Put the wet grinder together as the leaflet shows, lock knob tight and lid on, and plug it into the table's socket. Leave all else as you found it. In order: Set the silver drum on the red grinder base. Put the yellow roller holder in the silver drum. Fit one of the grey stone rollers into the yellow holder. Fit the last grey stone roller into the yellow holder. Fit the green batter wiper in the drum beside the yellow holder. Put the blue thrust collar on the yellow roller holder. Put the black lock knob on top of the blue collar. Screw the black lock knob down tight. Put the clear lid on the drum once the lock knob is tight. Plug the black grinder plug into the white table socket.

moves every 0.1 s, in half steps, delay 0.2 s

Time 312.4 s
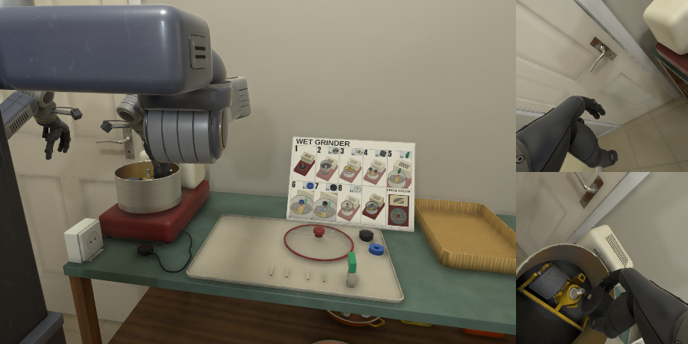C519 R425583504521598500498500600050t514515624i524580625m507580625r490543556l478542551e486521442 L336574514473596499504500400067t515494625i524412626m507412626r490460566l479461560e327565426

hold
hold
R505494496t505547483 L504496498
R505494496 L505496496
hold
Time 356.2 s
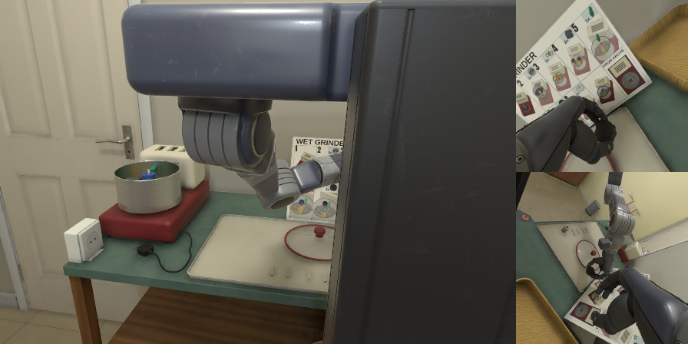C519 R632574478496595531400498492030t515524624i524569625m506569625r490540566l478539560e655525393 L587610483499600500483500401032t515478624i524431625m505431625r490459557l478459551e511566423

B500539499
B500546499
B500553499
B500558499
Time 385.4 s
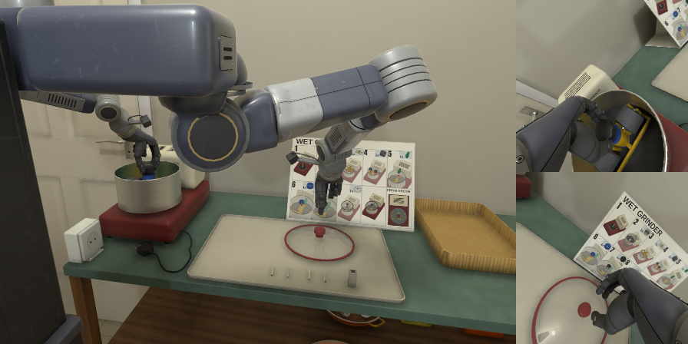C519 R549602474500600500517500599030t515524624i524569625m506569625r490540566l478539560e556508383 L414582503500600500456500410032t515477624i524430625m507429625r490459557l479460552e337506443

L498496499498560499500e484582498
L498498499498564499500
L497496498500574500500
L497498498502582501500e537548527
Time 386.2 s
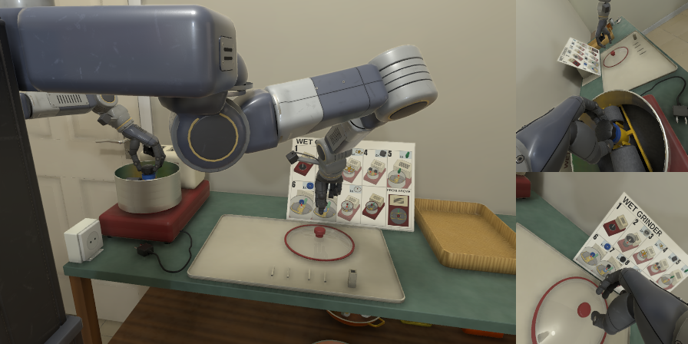C519 R549601474500600500517500599030t515524624i524569625m506569625r490540566l478539560e556508383 L414583503500600500400500506032t515477624i524430625m507429625r490458556l478459551e343531449

L497496498502588501500
L498496496502568501500
L498496496502540501500
L497496498502516501500
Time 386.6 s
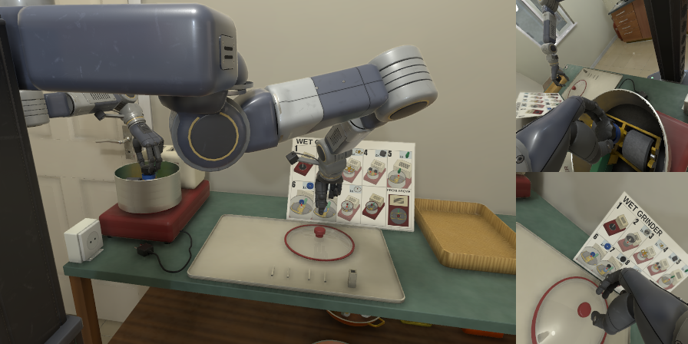C519 R549602474500600500517500599030t515524624i524569625m506569625r490540566l478539560e556508383 L414583503501600500423501564032t515477624i524430625m507429625r490458556l478459551e360529456

hold
hold
hold
hold
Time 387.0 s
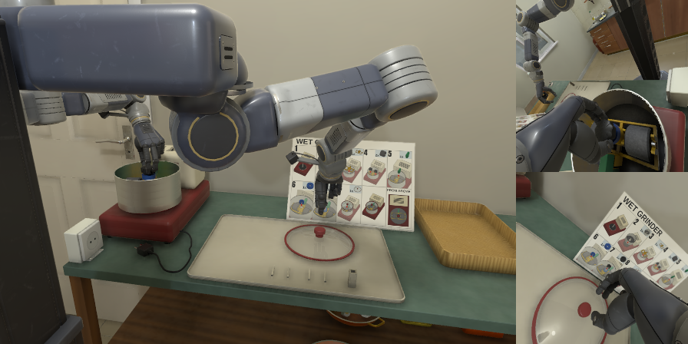C519 R549602474500600500517500599030t515524624i524569625m506569625r490540566l478539560e556508383 L414583503501600500436500577032t515477624i524430625m507429625r490458556l478459551e368528458

L497494498
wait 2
R497520498t500493500i499508500m500508500 Lt502473492i498516496m499514495l500499500
R497540498t500490500i499511500m500511500e505542506 Lt500495499i500503499m500503499l500499500
R497544498e507554500 Lt500501500i500499500m500499500l500501500
R500538497e504544501 L497496498500496500500t500502500i500498500m501498500l500501500
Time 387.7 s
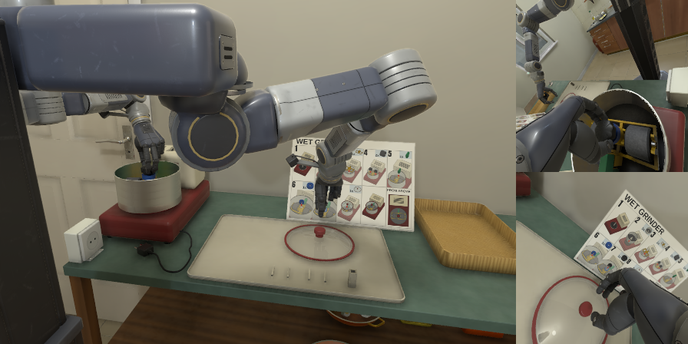C519 R549606474500600500516500599042t515519624i524575625m506575625r490540566l478539560e556512383 L414582503500600500436500577034t515478624i525429626m506428625r490458556l478458551e368528458

R500522497e502526504 L497496498500476500500t500503500i499497500m500497500e473496496
L498498496500452500500t500507500i499495500m500495500r500501501l501500501
L495500497500426500500t500510500i499490500m500491500r500501504l501502503
L495500497500406500500t500507500i500493500m500495500l501501505e393514458
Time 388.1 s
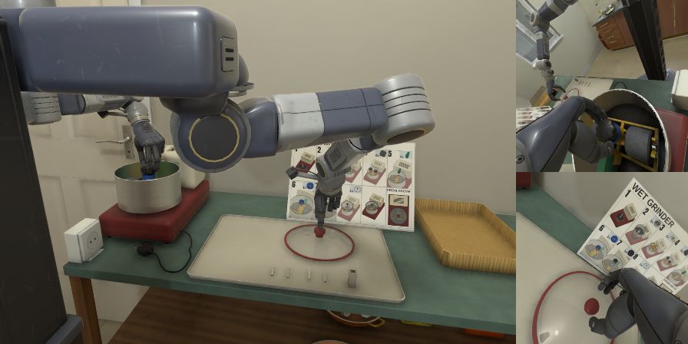C519 R549612474500600500516500599051t515514624i523580625m506580625r490540566l478539560e557518383 L414582504500600500427500568040t515481624i524425626m507425626r490458556l478459551e365528457

L497498498500398497500t500503500i500497499r500501507
L500498497500398497500l501500502e413490453
L501500496501404498500t500499500i500501500r500501504l500500502
Re499504504 L501500496501410498500r500500502e453444469
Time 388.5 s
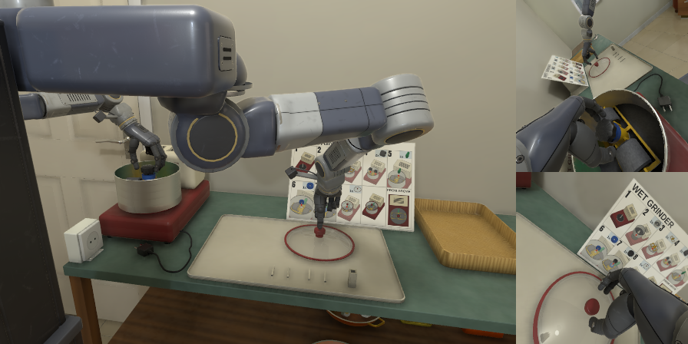C519 R549612474500600500517500599051t515514624i523580625m506580625r490540566l478539560e557518383 L414582504500600500400500505054t515488624i524419625m507419626r490460563l478461556e343530449

L500498497500420497500l500500502
L500498497500430497500e497428493
L501500498501438498500r500500501l501500502
L501498498500440500500e521440505
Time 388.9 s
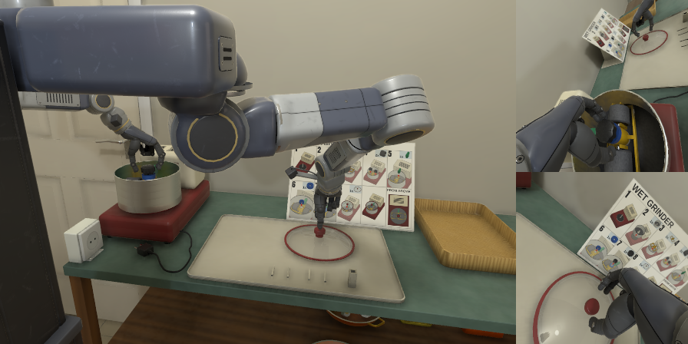C519 R549612474500600500517500599051t515514624i523580625m506580625r490540566l478539560e557518383 L414582503500600500417500444053t515488624i524419626m507419626r490460565l478461558e332519441

L500498497498438499500e516484509
L500500497498436499500e515506513
L498498499500434500500
L497498500500424500500
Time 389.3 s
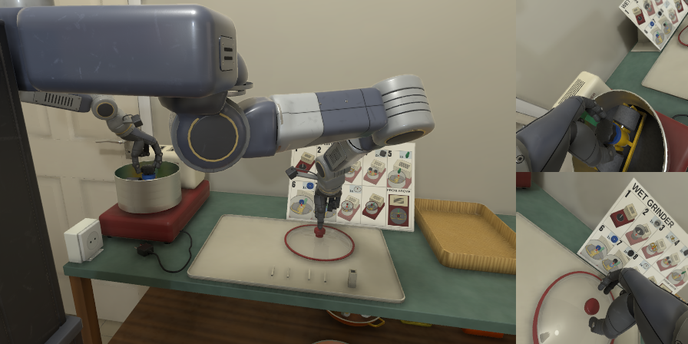C519 R549612474500600500517500599051t515514624i523580625m506580625r490540566l478539560e557518383 L414582503500600500451500413053t515488624i524419626m507419626r490460566l479461560e335508442

L500498500500412500500e562492537
L501498498500404500500
L500498500500400500500e590504542
L498500499500396500500
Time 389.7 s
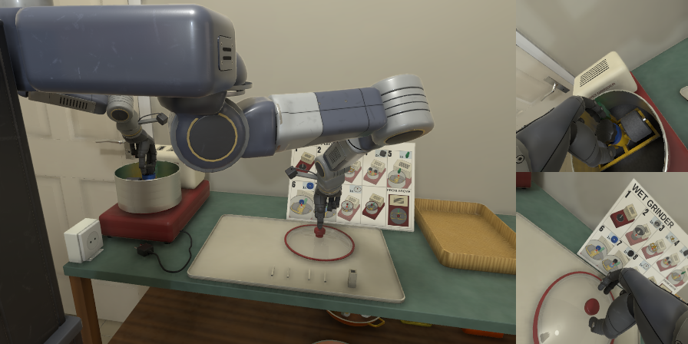C519 R549611474500600500517500599051t515514624i523580625m506580625r490540566l478539560e557518383 L414582503500600500509500400053t515488624i524419626m507419626r490460566l479461560e343507447

L497500498500396500500e594522533
L498500496498396499500
L498500496497396500500e585532519
L498500496497396500500
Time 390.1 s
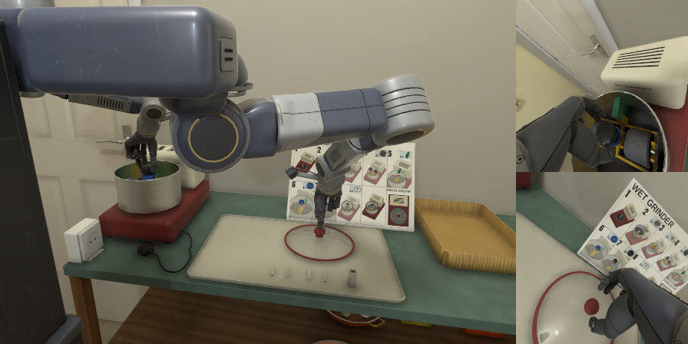C519 R549612474500600500517500599051t515514624i523580625m506580625r490540566l478539560e557518383 L414582504501600501583500444053t515488624i524419626m507419626r490460566l479461560e366512457

L500500497498398499500
L498502496500412500500e566530503
L497500498500432500500
L497498498500458500500e532504496
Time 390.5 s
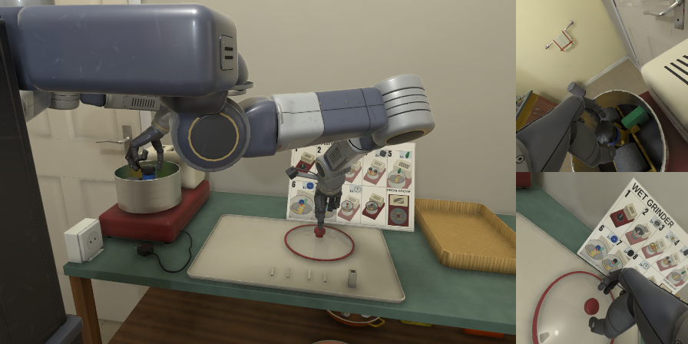C519 R549612474500600500517500599051t515514624i523580625m506580625r490540566l478539560e557518383 L414582503500600500599500515053t515488624i524419626m507419626r490460566l479461560e382519459

hold
hold
hold
hold
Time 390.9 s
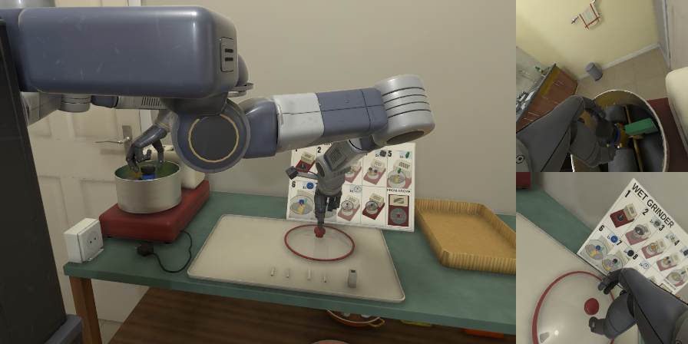C519 R549612474500600500517500599051t515514624i523580625m506580625r490540566l478539560e557518383 L414582503500600500594500533053t515488624i524419626m507419626r490460566l479461560e386519459

hold
hold
L497502498
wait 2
R498516499t500502500i500499500m500499500 L498500499t500498500i500502500m500502500
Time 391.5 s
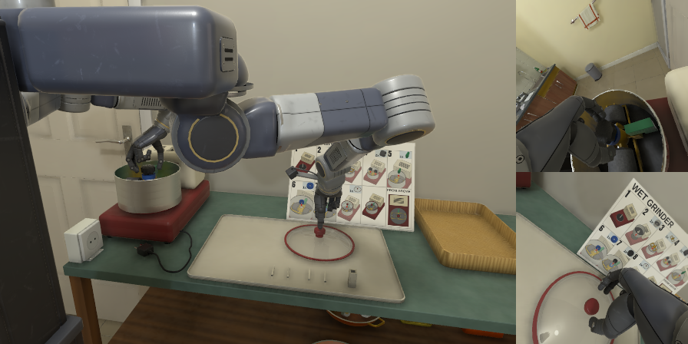C519 R549612474500600500517500599051t515514624i523580625m506580625r490540566l478539560e557518383 L414582503500600500594500533053t515488624i524419626m507419626r490460566l479461560e386519459

R500534497t500505500i500495500m500496500 L500502497t500495500i500505500m500506500
R500540497501500498500 Lt500495500i500505500
R500534497t500505500i500495500m500496500e497526510 Lt500495500i500505500m500506500
R498520499t500504500i500495500m500496500e497514510 Lt500496500i500505500m500506500
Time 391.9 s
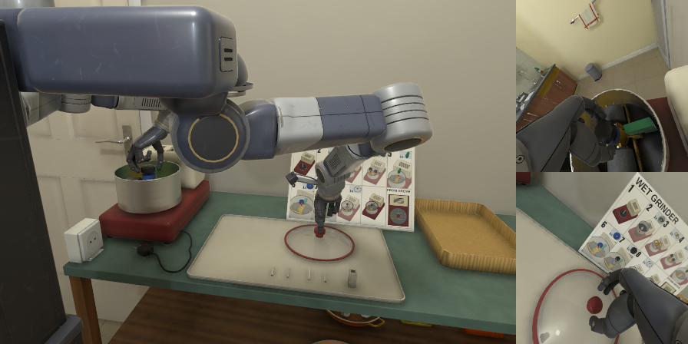C519 R549617474500600500517500599046t515517624i523577625m506578625r490540566l478539560e557521383 L414583503500600500594500533047t515485624i524422626m506423626r490460566l479461560e386519459

Rm500496500e497506510 L497498498500502500500t500496500i500506500m500506500
Rt500503500i500496500m500496500 L497498498500522500500t500496500i500506500m500501499
Rt500503500i500496500m500496500 L497498498500548500500t500496500i500501500
Rt500503500i500496500m500496500 L498498499500576500500t500493499i499505499m500506498r500500499e458472500
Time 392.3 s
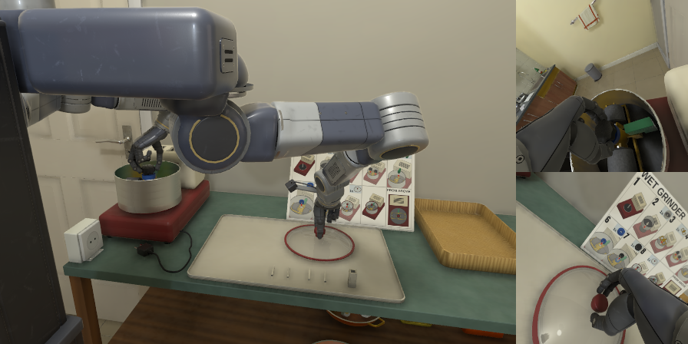C519 R549620474500600500517500599036t515521624i523571625m506573625r490540566l478539560e557525385 L414583503500600500595500530038t515480624i524427626m506428626r490460566l479461560e386520459

Rt500503500i500496500m500496500 L498498499500594500500t502476494i498513497m499515496r500500497l500500498
Rt500504500i501500500m500496500 L497498498500602500500t504461485i497522493m499522492
R497494498t500499500i500501500m500499500 L497498498501602498500t505457481i497524492m499523490r500500497l501500497e426464486
R494476498t501516496i499492498m500494498r500500499l500500499 L498498499501602498500t505456481i497525492m500523491r500500497
